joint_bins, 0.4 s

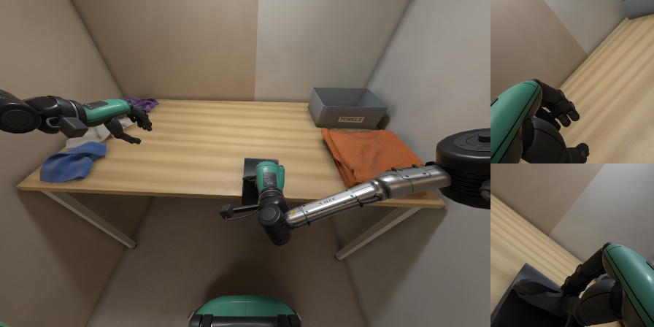R joints 91 32 -120 126 -7 -95 115, 479 -52 91, 62 -3 -78, 78 -2 62, 0, tips 16 39 124, 22 53 126, 6 52 126, -12 47 122, -28 49 109. L joints 38 89 -29 119 82 -35 9, 521 294 225, 32 -14 -94, -85 40 -35, 31, tips 15 -24 124, 21 -69 125, 4 -69 125, -13 -70 122, -28 -72 109. Torso joints 246. Base. Head 0 39. Camera 139 0 499, 69 0 -72, 0 -100 0

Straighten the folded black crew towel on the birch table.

128 131 116 135 113 128 123 0 128 128 128 128 128 128 128 128 128 128 128 128 128 128 128 128 128 128 128 128 128 128 82 128 128 128 128 128 128 128 128 128 128 128 128 128 128 128 128 128 128 128 128 128
